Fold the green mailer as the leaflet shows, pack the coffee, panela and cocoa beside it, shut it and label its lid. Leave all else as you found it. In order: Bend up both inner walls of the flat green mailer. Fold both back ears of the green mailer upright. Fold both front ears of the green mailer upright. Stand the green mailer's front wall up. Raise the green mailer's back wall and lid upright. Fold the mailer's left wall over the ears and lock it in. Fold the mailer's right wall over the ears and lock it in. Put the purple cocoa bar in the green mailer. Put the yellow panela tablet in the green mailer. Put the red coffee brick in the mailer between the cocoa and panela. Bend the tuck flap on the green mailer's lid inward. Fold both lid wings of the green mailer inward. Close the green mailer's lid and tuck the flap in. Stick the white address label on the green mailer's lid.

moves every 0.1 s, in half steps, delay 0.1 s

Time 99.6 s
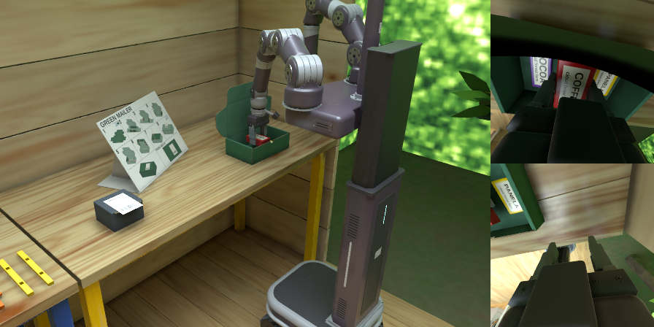C526 R567672718500600500569500572060e573545712 L513699698500600499569501573060e523582665

L501522496
L501504496502500500510
L499498498500500500505
L499498498
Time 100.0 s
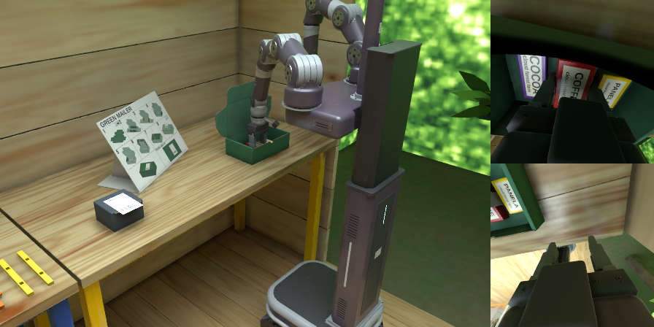C526 R568672718500600500569500572060e573545712 L514703698500600500569500573070e523585665

L500492498
R494500499501500502495 L501478496
R461506501513500513500 L500446498
R421514502527500525495 L500418498
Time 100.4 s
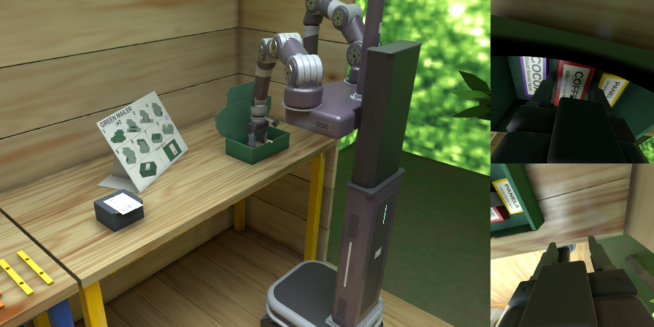C526 R566672719498600502569500572055e571546711 L514700698500600500569500573065e523580665

R403516502533498533500 L499402496
R401516503535498535495 L498400491500500500495
R401514503533500535500 L491404479503500503500
R409512503531500532495 L480408464506500508495
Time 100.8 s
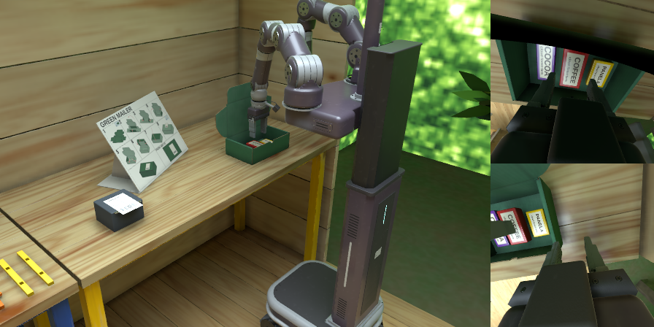C526 R545676719475594524569500573046e560554704 L513680697499600501569500573060e524560660

R442506501522498522500 L475408457508500508500
L473406459508500508496
R499498498501500502500 L468406472508500510500
L462406489507500512497
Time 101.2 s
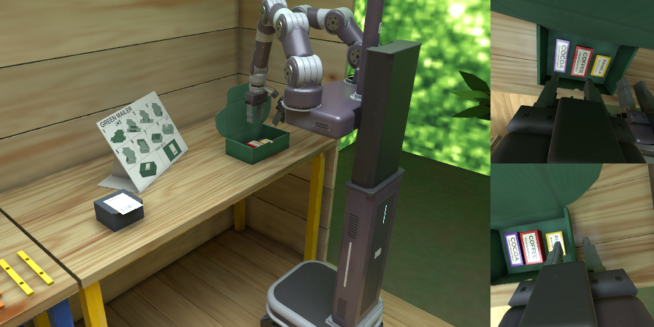C526 R535678719464587534568500573041e555558701 L508663690494600507569499573051e524545652

L454410514508500510500
L447416533508500510500
L446420545508498510500
L445422551508498510496
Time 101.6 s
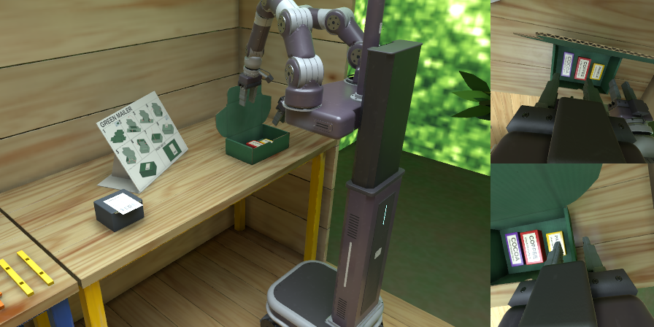C526 R535678719463587534568500573041e555558701 L499644692487598514569499572048e524534643

L447424551508500510500
L450428548508500510500
L469456528
L489484510
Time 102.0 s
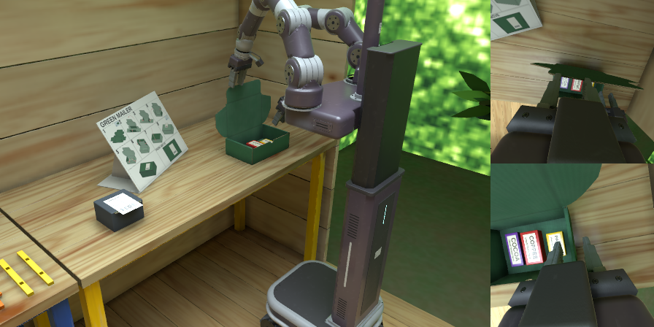C526 R535678719463587534568500573041e555558701 L486626704479596520568500573044e522531641

L500498500
hold
hold
hold
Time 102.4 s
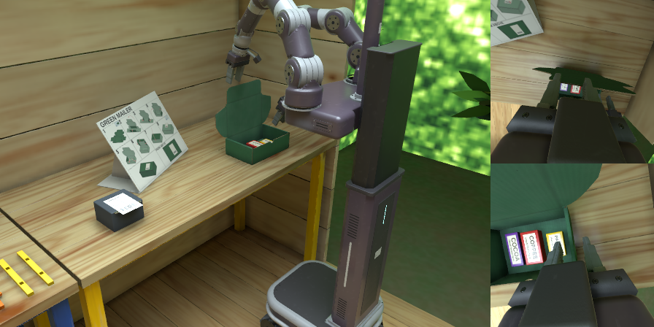C526 R535678719463587534569500573041e555558701 L486626705479596520568500573044e522531641

hold
L501498496
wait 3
R500498498500500500460 L502500499500500500460
L500500498500500500460
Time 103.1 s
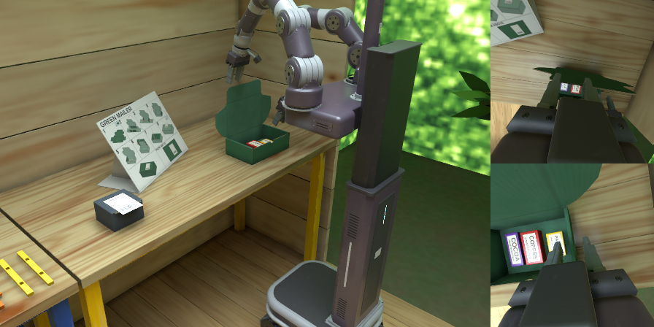C526 R535678719463587534569500573041e555558701 L486626704479596520568500573039e522531641

L500498498500500500477
hold
R502506499 L503504495
R500518498 L508514492
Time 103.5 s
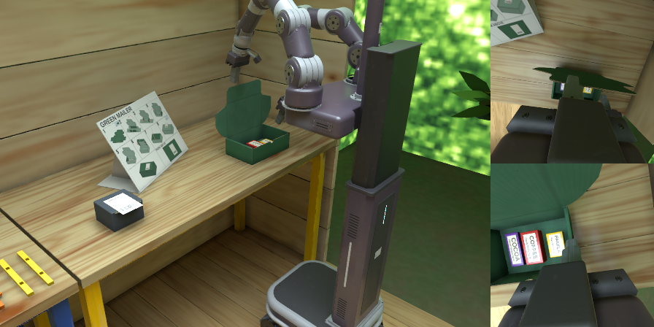C526 R535678719463587534568500573000e555559701 L486627704479596520568500573000e522531641

R500528498 L511518490
R500532498 L511518488
R500524498 L511516486
L514514485
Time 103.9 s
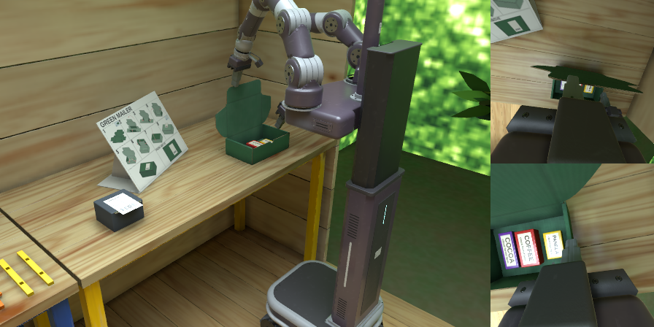C526 R535683719463586534569500573000e554564702 L488630702479596520568500573000e522531641

L520518478500502500500
L532526469
L541534458
L543544457
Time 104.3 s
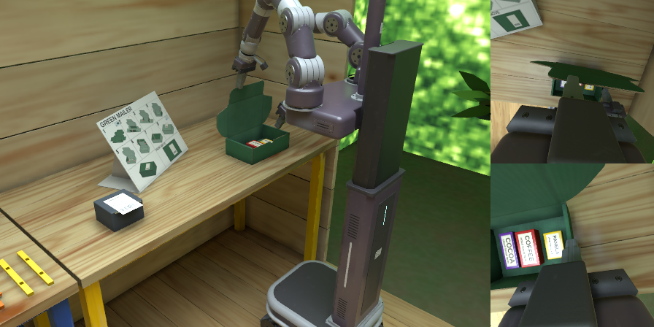C526 R535683719463586535569500573000e554565702 L493631697478595522569499572000e525529639

L540554460
L535556465
L527556474500502492500
L515562487504504482500
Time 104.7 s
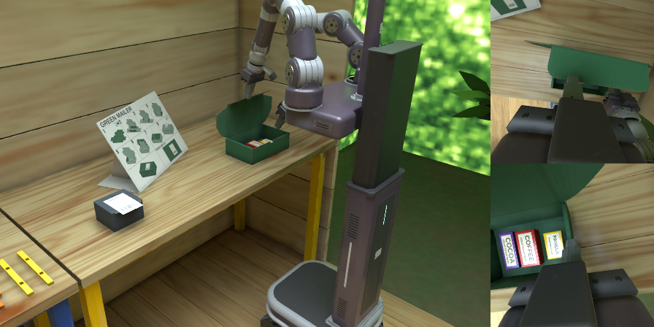C526 R535683719463586535569500573000e554564702 L502642689481596521569498572000e527530638

L500564502506504483500
L483560512504502491500
L472554522
L466548529
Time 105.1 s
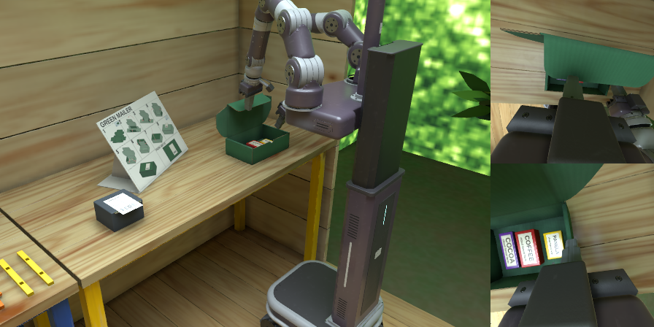C526 R535683719463586534569500573000e554564702 L500654691489596525570490570000e521538645

L472534524
L485516511
L504504484507502506500
L526502453522504511500
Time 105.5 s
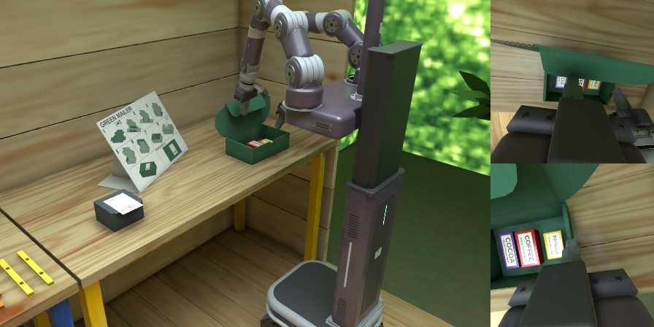C526 R535683719463586534569500573000e554564702 L497659693488596527571490570000e518542648

R508502500503492497500 L534500434526510519500
R526472502512466493500e503502507 L513500427516528537500e523496464
R539446509523442489500e550456530 L482498430500544551500e513504480
R531440526529434489500e543468518 L466496436490554551500e487506478
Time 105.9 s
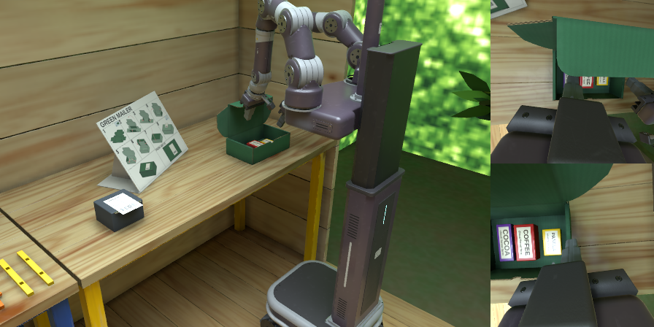C526 R539678720459585533550490586000e559560706 L499659679472587541585501553000e522541641

R518448537536434486500e552464525 L460496445488562542500e486504489
R503456546541434485500e529480515 L454498450487564538500e452506468
R497460547543438485515 L452498460487562536500
R497460547542438487500 L448494475487556538500
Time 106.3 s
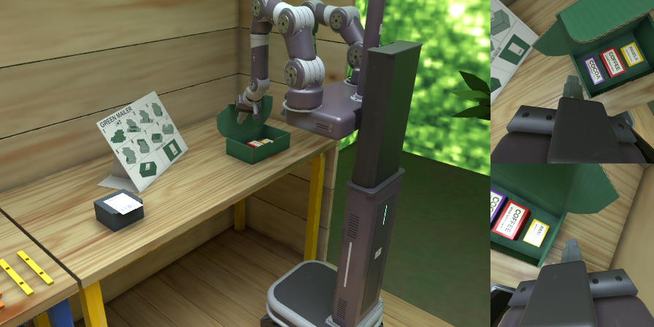C526 R541669728452580536509464593000e566554710 L491658669468582547595528514000e516542637

R499460547542438487529 L448490492488552540500
R501462548543438485500 L451490499488552540500
R499462547543438485518 L451490501488550540523
R495462548542438487500 L449490500488550540500
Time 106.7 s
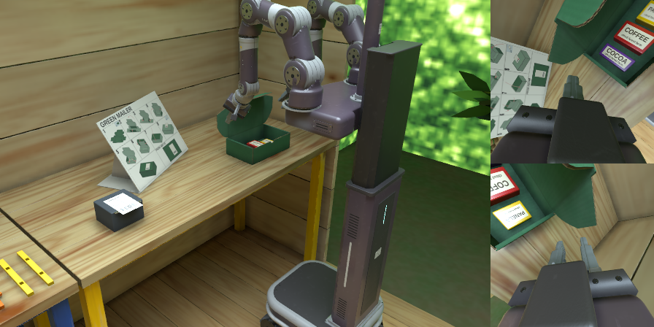C526 R540661739443574536465439571046e575550715 L480657668465577553580554474003e507543631

R484462552540442487517 L446488502490552541526
R463472559531454489500 L442488509490552541500
R438480561520468492518 L438490520489546537522
R417488548511484496500 L436492542494530525500
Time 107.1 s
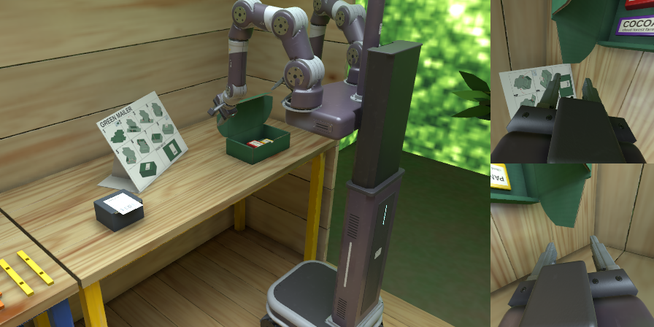C526 R534654751436570531438429533081e581547717 L468655670465571561545570444059e500545626

R416494531504496501508 L442494562497516514527
R450498513500502502500 L458496574
L477496571
L494494542
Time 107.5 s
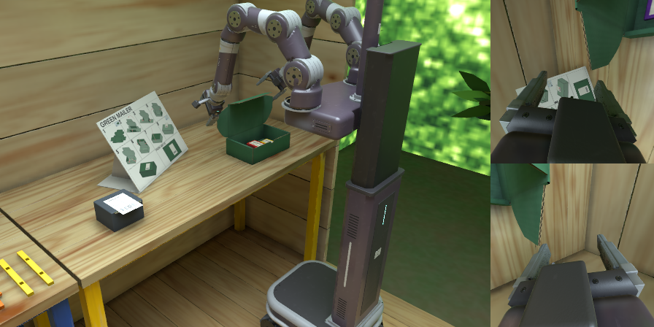C526 R520654757435570530436428528093e575549717 L456654684466570563532572438093e497549629

hold
hold
hold
hold
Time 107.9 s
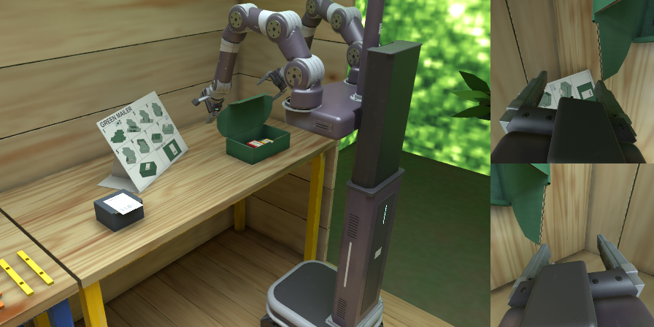C526 R521653757435569531437428529093e574549717 L456654687466570563532572438093e497550632

hold
R500498498 L500500500
hold
hold
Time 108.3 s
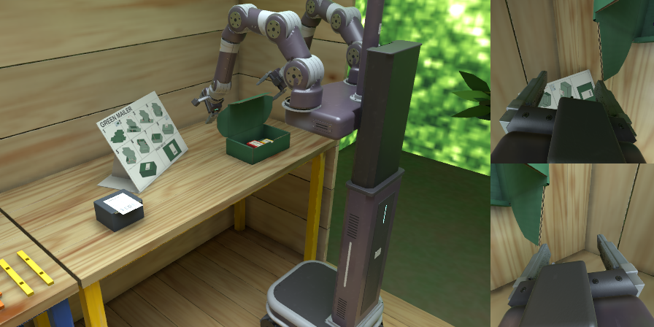C526 R520653757435569531437428529093e574549717 L456654687466570563532572438093e497550632

R500498492 L511498507500502500500
R499498487500502500500 L519498517
R495498485 L521498517
R492500484 L520498513
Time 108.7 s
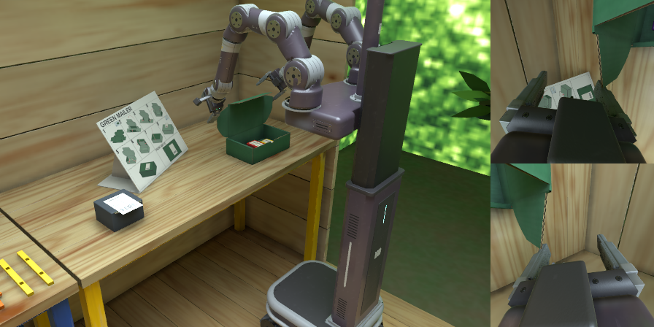C526 R520653755435569531437428529093e574549716 L458654690467570563532572438093e498550633

R498500481 L516498500
R509498481 L517498490
R518498477 L522498485
R519498474500500500500 L529498482
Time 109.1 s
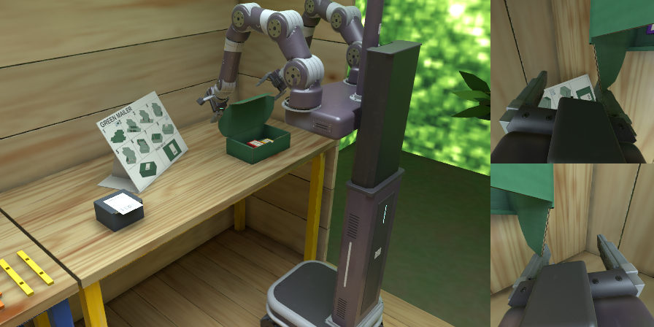C526 R520654752435569531437428529093e573548714 L461654689466570563532571438093e500550634

R519498465503500495500 L535500482497500503500
R516498459508500492500 L541500485492500508500
R509500453513502489500 L545500492489500512500
R501500453516502483500 L546500499486498515500
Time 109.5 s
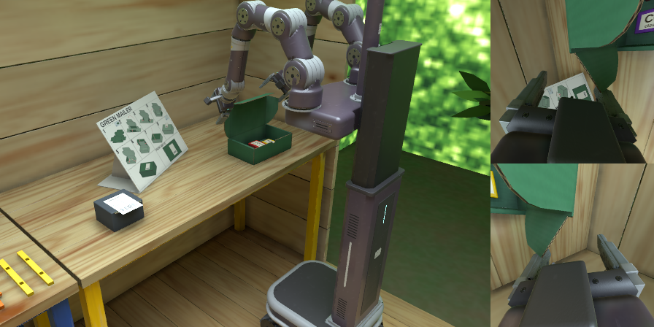C526 R525654745438571534433430525093e573546712 L468654686464571560527570434094e504548634

R495500453517502481500 L546500505481498518500
R490500455517502481500 L547502509481500518500
R488500456511500488500 L544502515
R483500459 L539500518
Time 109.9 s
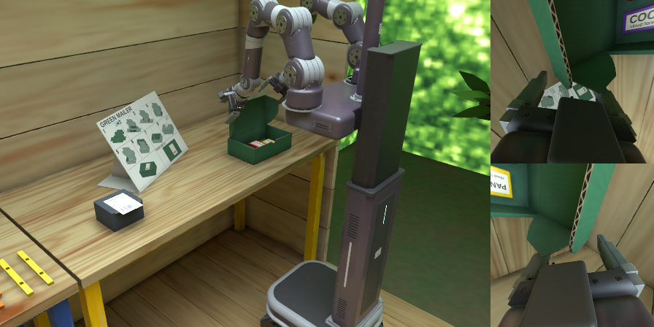C526 R523654736448573544425436517093e566544702 L478655687454573551519564425093e515546639

R481500467497502503500 L533498518505498497500
R485498476491502510500 L523498516508498492500
R495502488484500517500 L509502504516500485500
R507506496478500522496 L502506490521500480496
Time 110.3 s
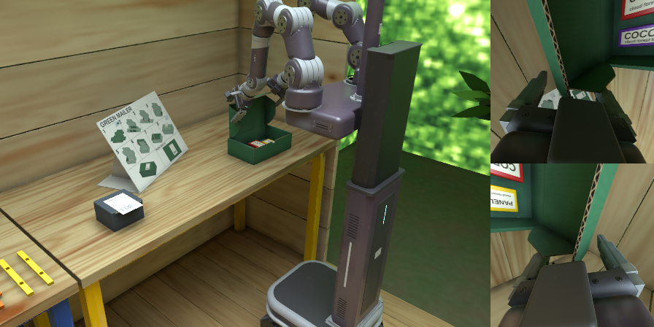C526 R520654730444572540429433521093e564544699 L484655690458572555523567429093e518547641

R520514492481500520500 L507514479521500480500
R528522484484500517493 L517522473518500484492
R528528476489500510500 L523528471511500490500
R526530475497500505495 L525530473503500495495
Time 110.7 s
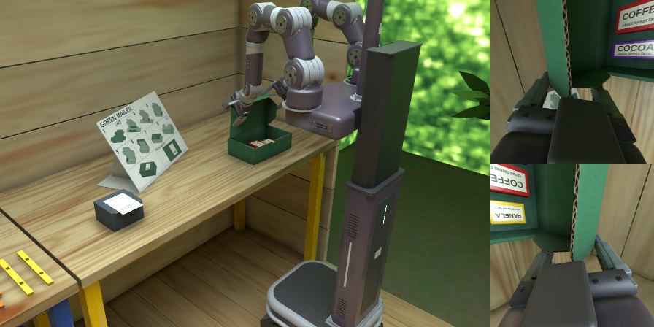C526 R525658728436570532436428529082e567548704 L486658686466569563531572438082e514550638

R526534475 L525538473
R524548479499500496491 L518552476496500499491
R516542485499500498500 L514546483
R516538485498500500492 L515544481498500500492
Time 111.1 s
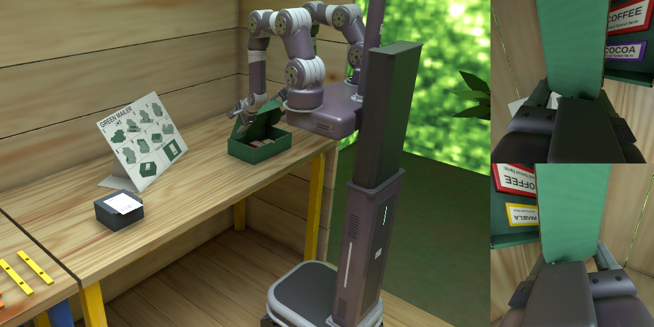C526 R530666723435569531437428529070e566557708 L491667681467569564531572439071e513558640

R518540484500500500500 L517542481498500500500
R520532486500500500492 L514538483498502501492
R537502501 L509522488492514508500
R555466511497502497500 L502506492484528515500
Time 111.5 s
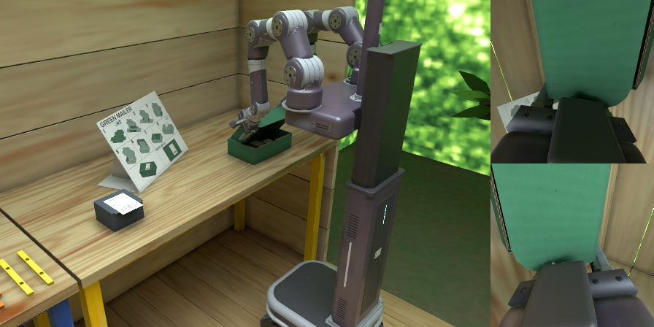C526 R534673721435570531437428530054e566564710 L493674678467570564530572437055e512564641

R562450492492504492500 L499498494480534516500
R558450462486504489505 L500496492479534518504
R556452447482506488500 L498494491479534518500
R549454442482506488500 L497494493482532516504
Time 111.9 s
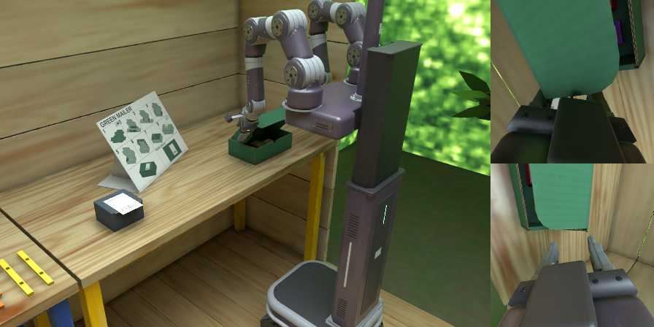C526 R548662716442577526433436538059e577549710 L493674677474576560500562421059e509561639

R520468435484504488500 L499496496489520510500
R489482427484504488491 L501500496
R462496427488504491500
R446504432491504494464
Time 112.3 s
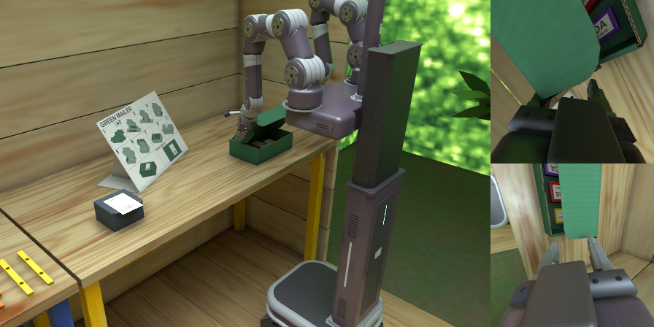C526 R549658704448583520430445546050e574541702 L493673676476578558490558419064e509559639

R442508435493502494500
R439510438495500497477 L503500497500500500503
R436512442
R441512447
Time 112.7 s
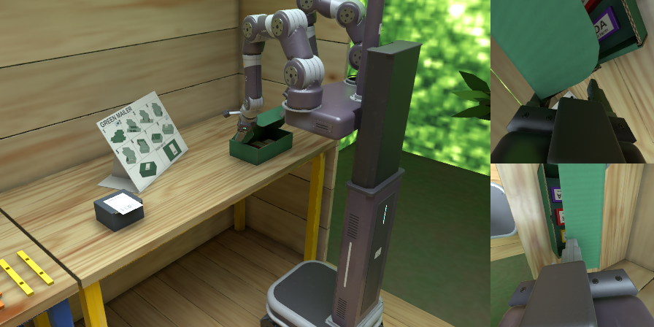C526 R536660690452586517429450549000e560541685 L493674676476578558490558419067e509559639

R465508465
R487502487
R500498500
hold
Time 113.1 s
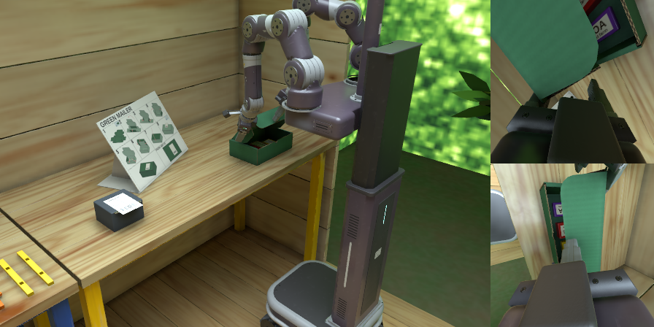C526 R529661684451586517429450549000e555542675 L493674676476578558490558419067e509559639

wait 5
L502498500
hold
hold
hold
R510520502500494500500 L522498487500494500500
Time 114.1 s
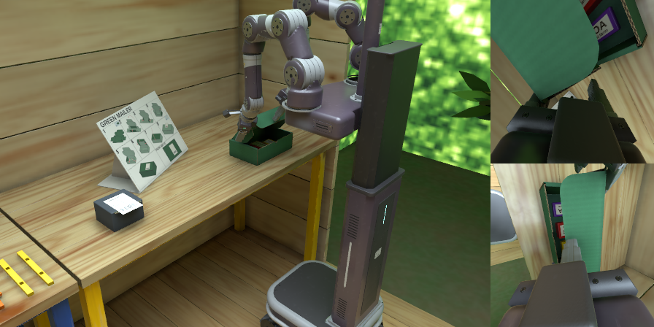C526 R529661684451586517429450549000e555542676 L493674676477578558490558419067e509559639

R515540506500488500500 L539498476500488500500
R510538509 L531502481
R503528507 L517506490
R497526505 L508508494498500500500
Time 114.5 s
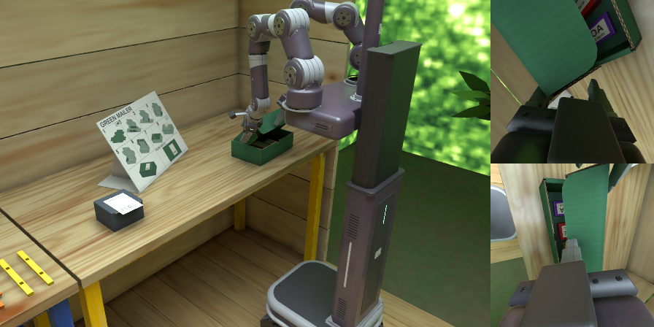C526 R531667685450586514426450545000e553549680 L498674673473578557495558419067e513559640

R492526506 L506508493
R490526508 L508512494
R492528506 L510516494
R500532502 L510520492
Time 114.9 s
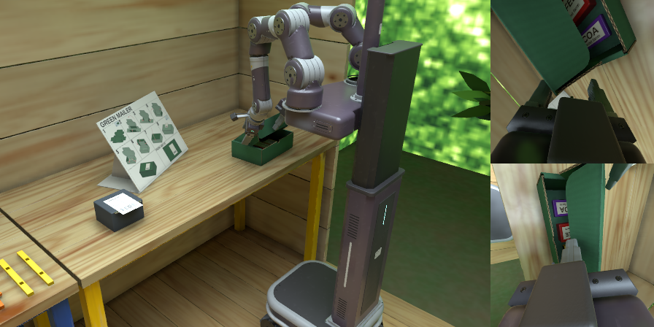C526 R529674687451586514426450546000e550557682 L499676672473578557495558418067e514562641

R505534495502498500500 L513526491
R511530488 L513532489
R513518487 L511536488
R520498494 L509538490498500500497
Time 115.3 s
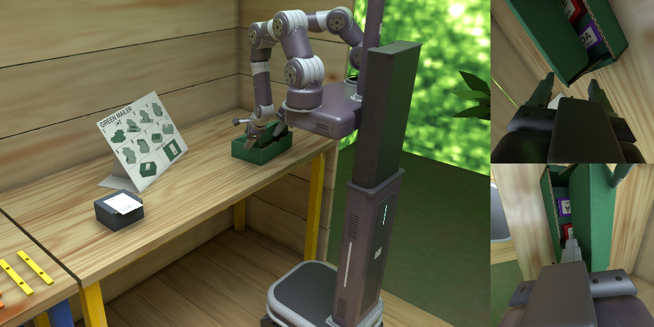C526 R531681685451586514426450545000e547564682 L501681670473577558495559419068e514569643

R526478502 L506536491
R527470506 L506536493
R527470506498502500500 L505534495
R524482510496512499500 L503520497
